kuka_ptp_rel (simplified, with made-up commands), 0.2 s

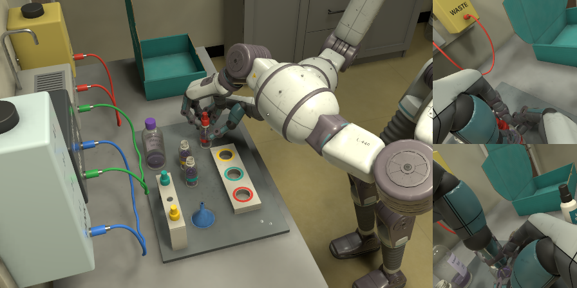R joints 22 18 -40 113 -45 -79 140, 647 -92 63, 84 22 -50, 26 -97 0, 25, tips 22 34 153, 31 80 154, 5 79 154. L joints 73 29 -75 108 36 -67 49, 650 -93 108, -2 -7 -100, -87 49 -1, 13, tips 22 -42 153, 29 -72 155, 6 -77 155. Torso joints 517. Base. Camera 890 853 901, -20 -71 -67, -96 29 -2

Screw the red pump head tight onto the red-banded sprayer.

R: PTP_REL {A1 -0.08, A2 3.42, A3 -0.25, A4 1.24, A5 3.79, A6 4.39, A7 -1.10}
R: GRIP(10.4)
L: PTP_REL {A1 3.56, A2 1.23, A3 -2.97, A4 -2.90, A5 12.90, A6 8.23, A7 -21.36}
L: GRIP(0.0)
SET_torso({t1 0.8})
